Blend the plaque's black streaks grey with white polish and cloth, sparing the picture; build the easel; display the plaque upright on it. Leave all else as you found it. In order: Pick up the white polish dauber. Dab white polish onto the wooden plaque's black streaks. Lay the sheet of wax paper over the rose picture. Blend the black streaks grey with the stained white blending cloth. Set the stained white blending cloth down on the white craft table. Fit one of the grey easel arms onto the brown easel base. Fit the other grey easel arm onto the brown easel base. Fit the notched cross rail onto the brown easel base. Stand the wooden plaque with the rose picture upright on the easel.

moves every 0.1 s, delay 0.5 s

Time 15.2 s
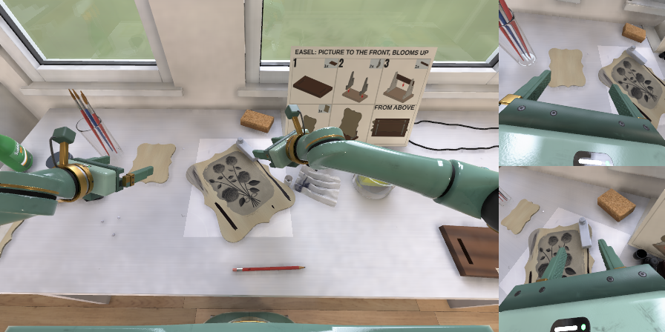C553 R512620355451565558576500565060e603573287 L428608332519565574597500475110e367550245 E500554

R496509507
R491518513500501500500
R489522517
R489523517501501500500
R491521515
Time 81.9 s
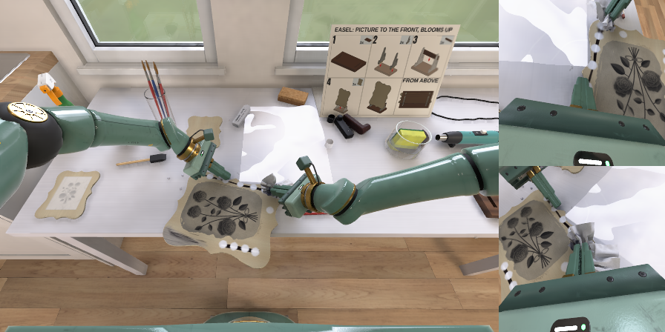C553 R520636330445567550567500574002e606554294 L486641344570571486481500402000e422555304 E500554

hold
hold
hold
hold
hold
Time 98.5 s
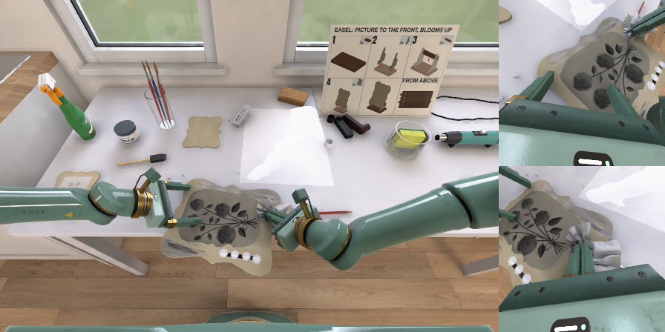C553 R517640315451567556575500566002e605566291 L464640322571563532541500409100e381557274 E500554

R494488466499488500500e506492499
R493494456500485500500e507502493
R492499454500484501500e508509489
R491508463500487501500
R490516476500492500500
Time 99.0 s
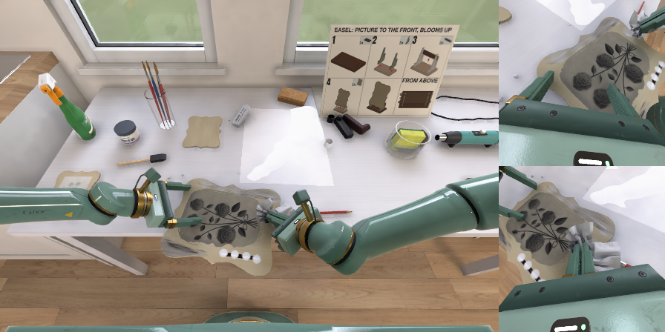C553 R516636310450567555574500568002e606564290 L464640322571563532541500409100e381557274 E500554

R492518488
R495515496500499500500
R498512500
R499509501
R499505501
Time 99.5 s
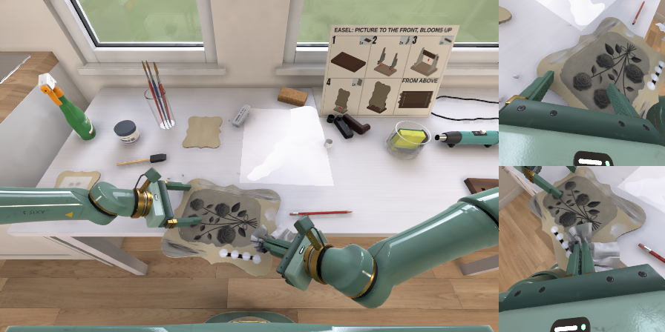C553 R513634290438567542556500583002e609566287 L464640322571563532541500409100e381557274 E500554

R500504500
hold
hold
R500502499
R496501498
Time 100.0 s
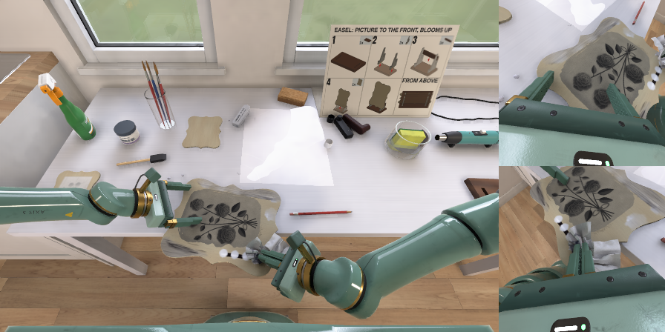C553 R510641287437566540553500585002e606572286 L464640322571563532541500409100e381557274 E500554

R481500500
R464500503
R455501506
R455501506
R456500506
R461500505
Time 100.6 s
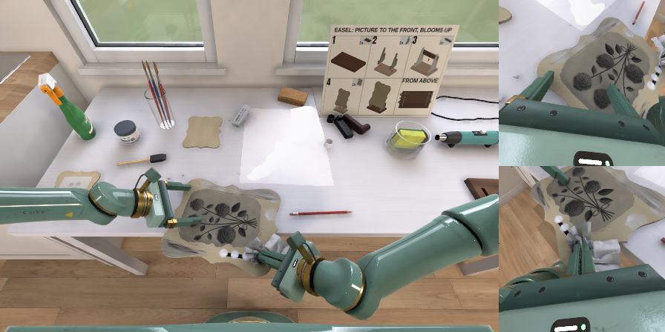C553 R510641287437566540553499585002e606572286 L464640322571563532541500409100e381557274 E500554

R491500501
R525500497
R545500495e540488492
R547501494
R546501494
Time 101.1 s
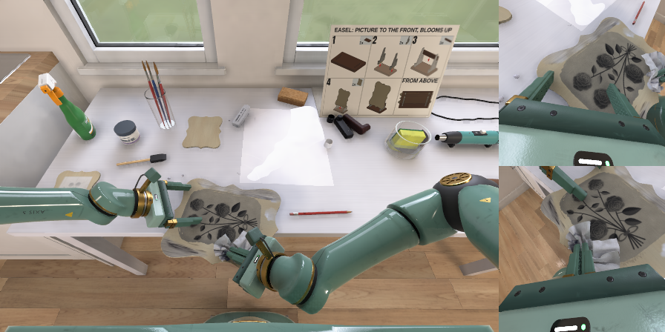C553 R489641289437567540553500585002e586579292 L464640322571563532541500409100e381557274 E500554

R543500494
R528500497e529491485
R511500499
hold
hold
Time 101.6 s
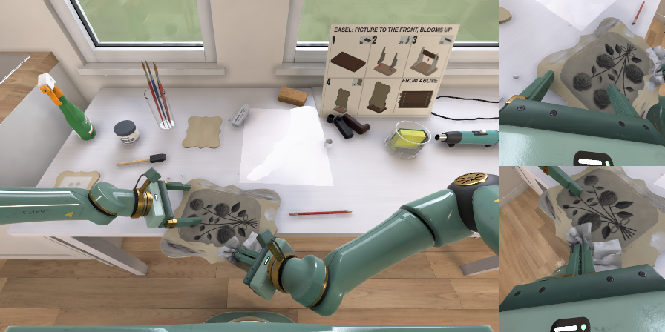C553 R498641288437567540553500585002e595576290 L464640322571563532541500409100e381557274 E500554

hold
R480501504
R459501507
R448501507
R448501507
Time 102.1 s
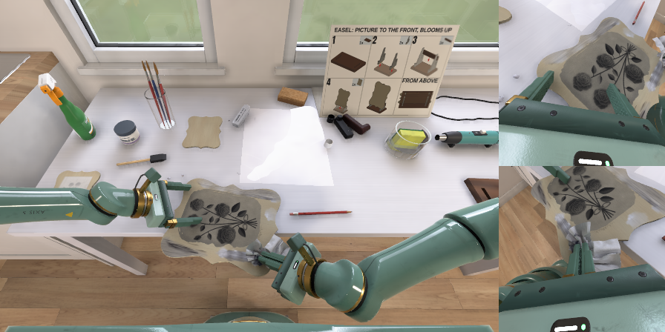C553 R510641286437567540553500585002e607573284 L464640322571563532541500409100e381557274 E500554

R449501507
R456501506
R490501501
R528501497
R550501494
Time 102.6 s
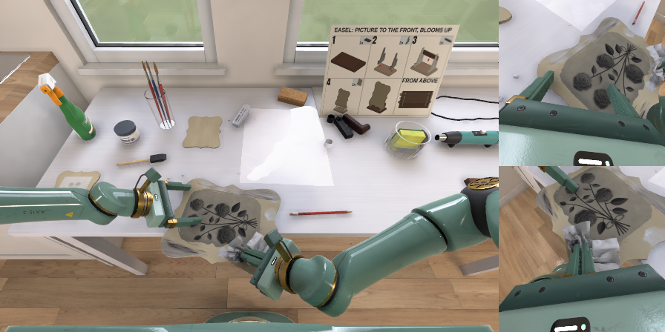C553 R497641288437567540553500585002e595578289 L464640322571563532541500409100e381557274 E500554

R553501494e548484489
R552501494
R545501495
R511501498
R474501504
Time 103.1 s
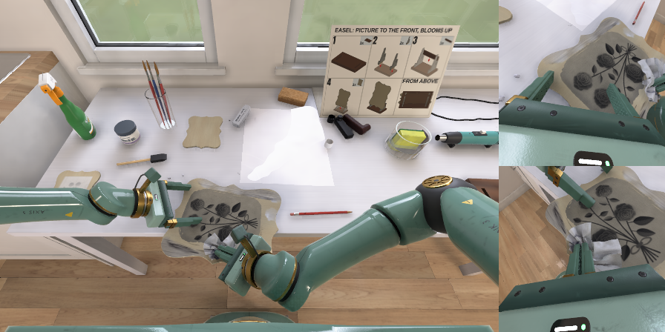C553 R486641289437567540554500584002e585580291 L464640322571563532541500409100e381557274 E500554

R452501507
R448501507
R449501506
R457501506
R490501502
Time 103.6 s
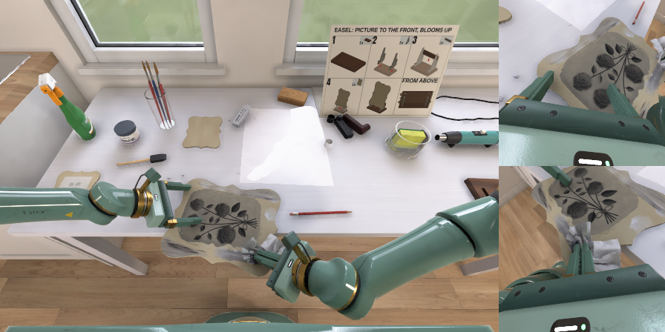C553 R506641287437566540553500585002e603574286 L463640322571563532541500409100e380557274 E500554

R528501497e525492497
R550501494
R554501493
R552501494
R548501495
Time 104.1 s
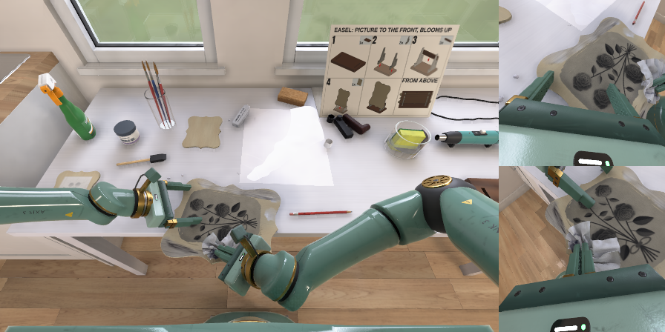C553 R482641290437567540554500584002e581581292 L464640322571563532541500409100e381557274 E500554

R532501496
hold
hold
hold
R502489504
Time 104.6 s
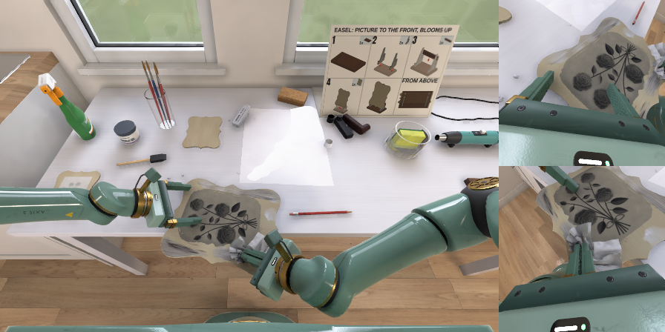C553 R502641287437567540553500585002e600576288 L464640322571563532541500409100e381557274 E500554

R503480510499501500500
R504483525500503500500
R505493539500505500500
R506498548500506500500
R506501548500506500500
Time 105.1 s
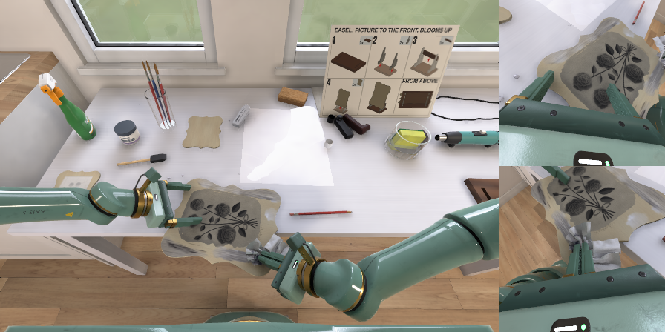C553 R510641286437567540553500585002e607573284 L464640322571563532541500409100e381557274 E500554

R505507535500504500500
R503513520
R501514508
R501512505
R503507518
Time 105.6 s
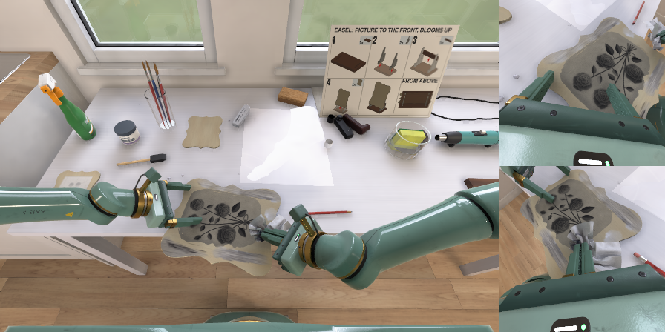C553 R512635301440567543559500581002e609565288 L464640322571563532541500409100e381557274 E500554

R505503529e495490509
R501501507
R497501481
R499501493
R503501519
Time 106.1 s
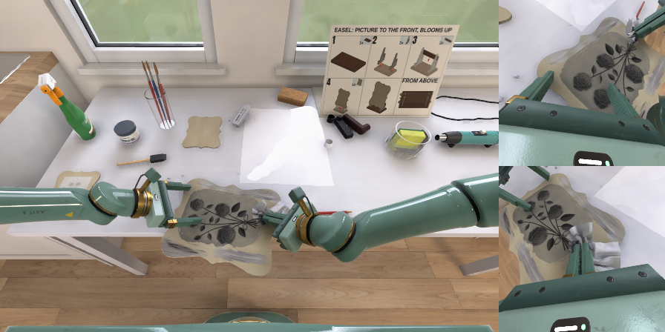C553 R514640312441567546561500579002e607565289 L464640322571563532541500409100e381557274 E500554

R500501507
R497501481
R499501492500501500500
R504500521
R505490526
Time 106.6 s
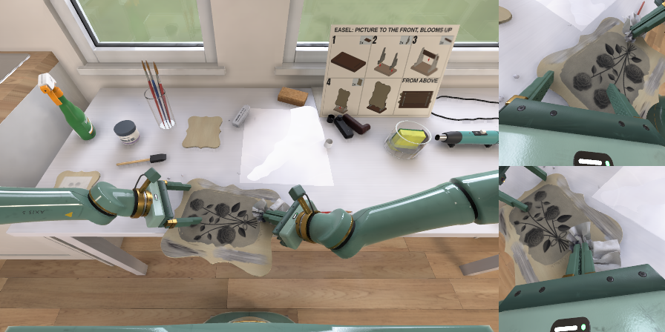C553 R514640314441567546562500579002e607564290 L464640322571563532541500409100e381557274 E500554

R504479512
R502473502
R501474500
R500484501
hold
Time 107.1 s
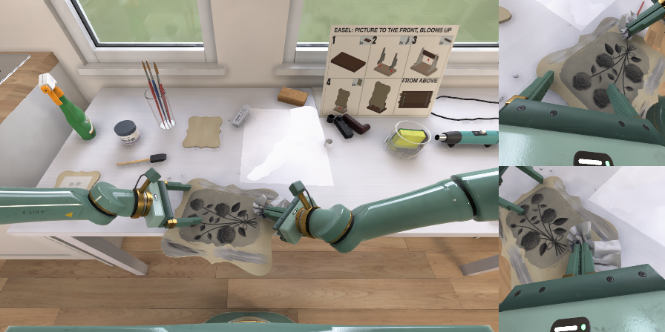C553 R515640318441567546562500578002e606563291 L464640322571563532541500409100e381557274 E500554

hold
hold
hold
hold
R499500500
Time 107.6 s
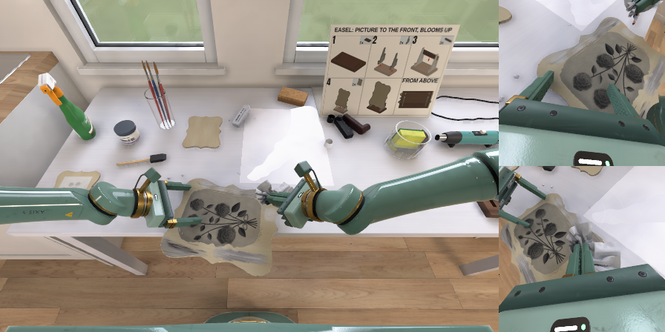C553 R516629321442567546562500578002e609553293 L464640322571563532541500409100e381557274 E500554

hold
hold
hold
R501481501 L493489497
R504463503 L486473495499499502496
R514462508 L484465499500495501500
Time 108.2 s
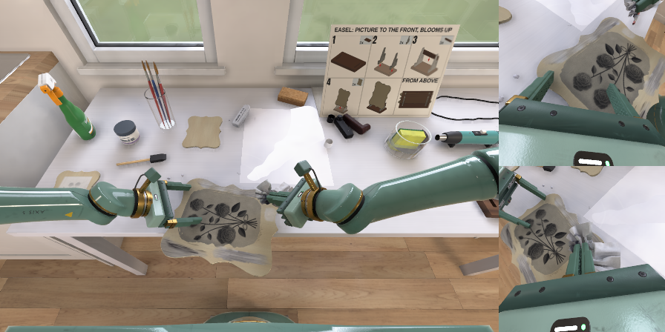C553 R516629321441567546562500579002e609553293 L464640322571563532541500409100e381557274 E500554

R525474514 L482470501500490500494
R537487522500501500500 L480476506500486500500
R545495527 L479480509500483500494
R549498528500502500500 L479483510500481500500
R549499528 L479484509500481500494
R548499528500502500500 L479485509500482500500
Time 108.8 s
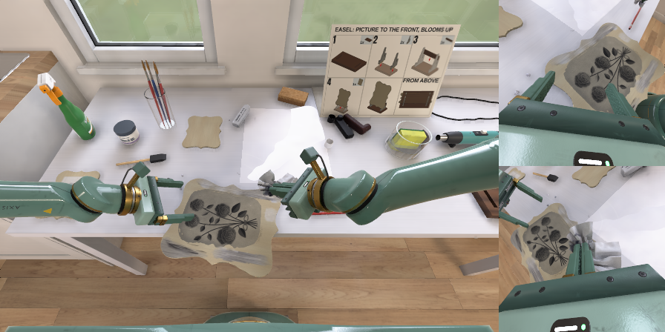C553 R519618322442567546562500578002e612543292 L459631320569564534544500410096e377547272 E500554

R547499528 L479485509500482500494e493497484
R548500528500502499500 L478485509500482500500e493501482
R548500528 L478485508500482501494e493502482
R547499528500502500500 L478485509500482501500e495503485
R547499528 L479485509500482500494e496502488
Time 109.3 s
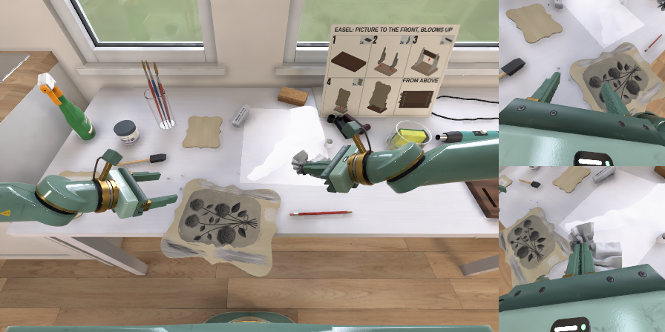C553 R541614336442567547564500577002e623533282 L448621324556564553569500428078e371540264 E500554

R547499527e502507498 L478485508500482500500
R546500527500501499500e502512498 L479486507500483500500
R542502524500502499500e501517500 L488490505501489500500
R534506522e498520503 L496496502
R522513519e495523505
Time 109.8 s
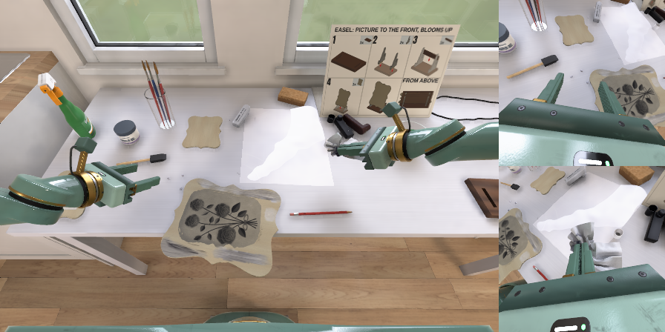C553 R566614351444567549565500576002e625528279 L437613329536564568589500454066e368540255 E500554

R511520516501501500500e492526508
R502527512e489528510
R495531510
R491532509
R490532509
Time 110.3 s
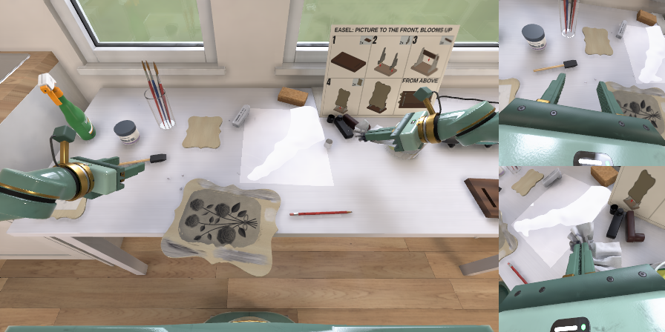C553 R588615364445567549567500574002e625535279 L429608332519564574597500475060e367539252 E500554

R490532508
R490530507
R493519505
hold
hold
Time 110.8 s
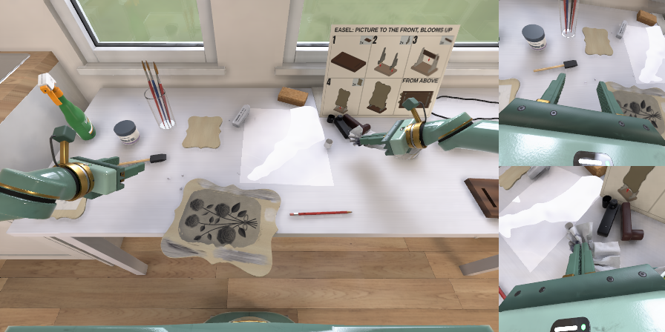C553 R590629371445567550567500574002e619549285 L429608332519564574597500475060e367539252 E500554

hold
hold
hold
hold
R500499499
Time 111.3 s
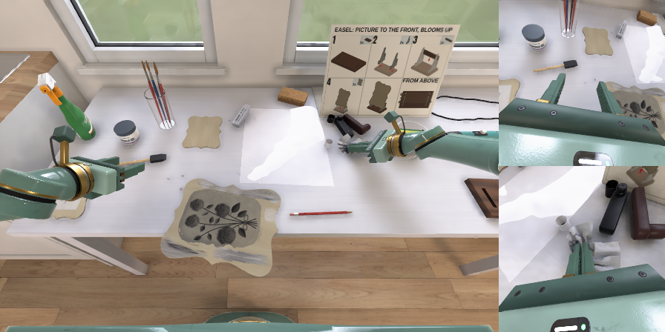C553 R586641373445567550567500574002e610560289 L429608332519564574597500475060e367539252 E500554

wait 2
R500499500
R500499500500500500528
hold
R500499499
hold
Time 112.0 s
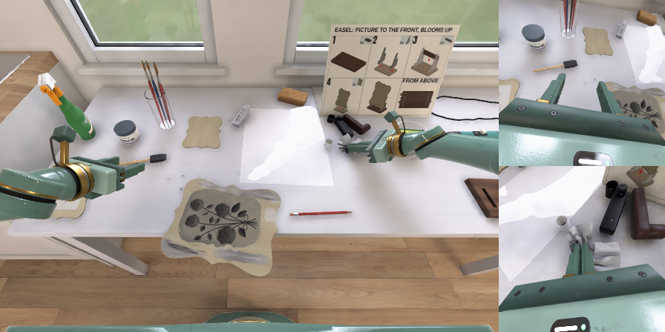C553 R586641373445567550567500574002e611560289 L429608332520564574597500475060e367539252 E500554

R500499500500500500534
R500499500
R500496499
R503486496
R506476494
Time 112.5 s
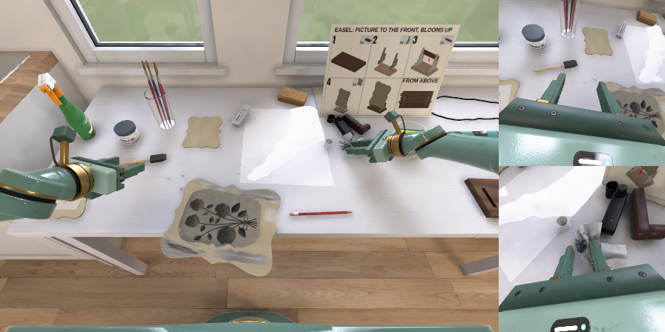C553 R586640373445567550567500574030e611559289 L429608332520564574597500475060e367539252 E500554

R507470493
R507469493
R507468492
R508467492
R509465491
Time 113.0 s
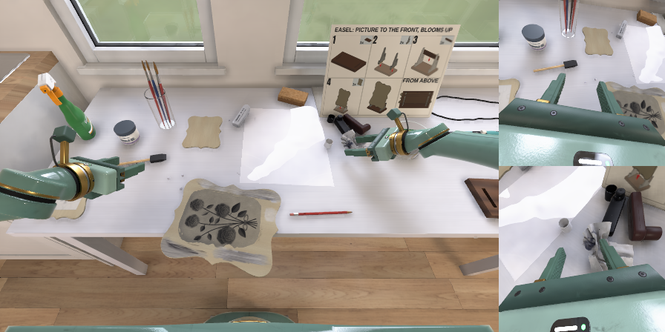C553 R587637373445567550568500574064e613557288 L429608332520564574597500475060e367539252 E500554

R510464491
R511462489e516480480
R511462489e516486477
R508474493
hold
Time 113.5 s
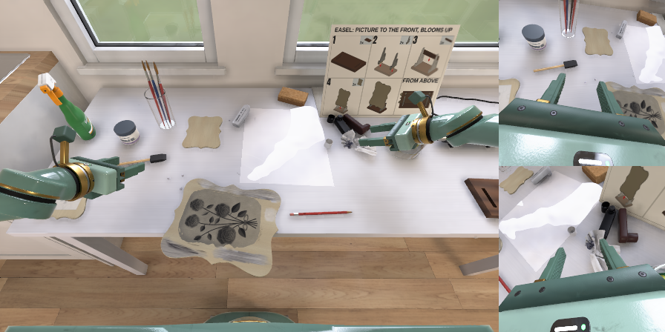C553 R591620369446567551568499574064e622544282 L429608332520564574597500475060e367539252 E500554

R500499500
hold
hold
R498499499500501501500
R492500500502501502500
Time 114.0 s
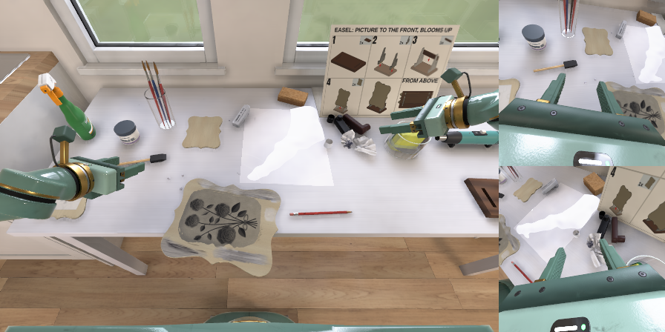C553 R596604365445567551568499574064e630535273 L429608332520564575597500475060e367539252 E500554

R484501500505502504500
R478501499507505506500
R475500497508507508500
R473498494508510509500
R475498490507513508500
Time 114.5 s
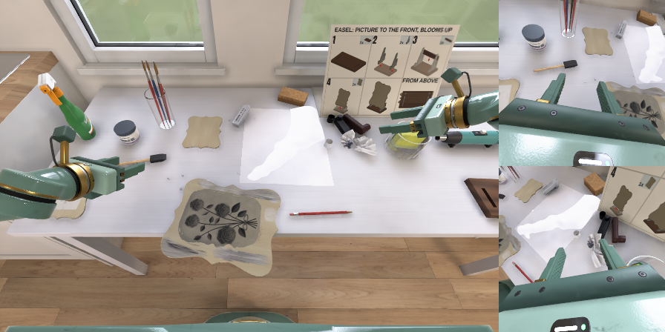C553 R595604365445566551568500573064e630534272 L429608332520564574597500475060e367539252 E500554

R478498486505515507500
R483499481502516505500e507509482
R488501476499516503500
R493504470496516500500
R495504466494514498500e506505481
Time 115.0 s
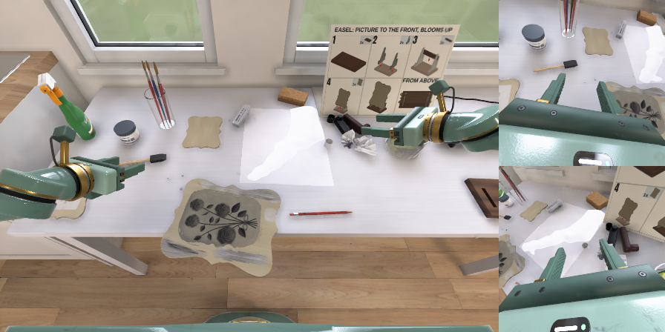C553 R583604363445552565577500564064e632540268 L429608332520564574597500475060e367539252 E500554

R496505464492512496500e505505483
R498507464491509495500e504503485
R499505469492506495500e503501488
R500503475493504495500e502499492
R500503483495502496500e502499495
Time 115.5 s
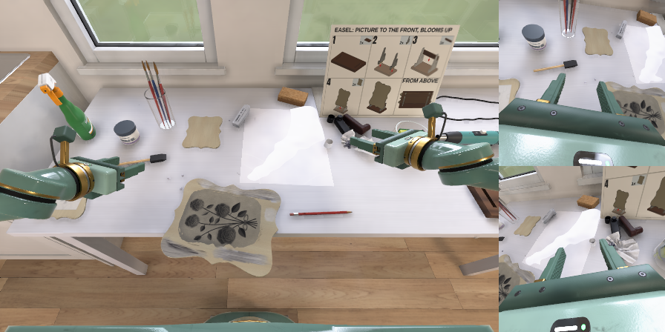C553 R576605351464550578592504540064e636544259 L429608332520564574597500475060e367539252 E500554

R500502491
hold
hold
hold
hold
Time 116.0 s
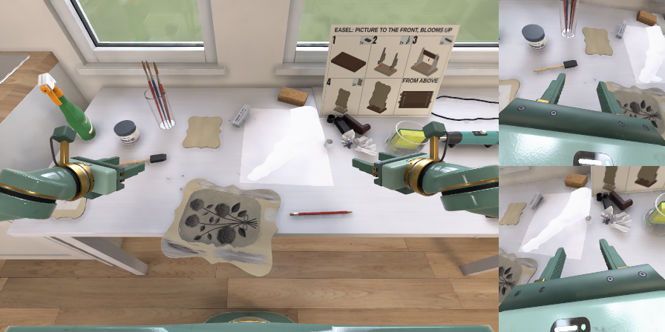C553 R576607335479563574596501527064e638545251 L429608332520564574597500475060e367539252 E500554

R500499500 B500497500
B499493500
B499488500
B499484500
B499481500
L500500500 B499477500
